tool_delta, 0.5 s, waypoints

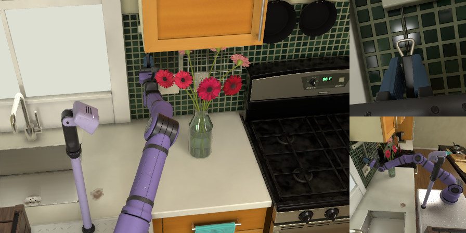R -130 1106 1828, -11 -54 84, 99 0 13, 17. Camera 1500, -1 62 79, 100 1 0

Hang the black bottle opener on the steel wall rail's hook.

R486499515500508500483
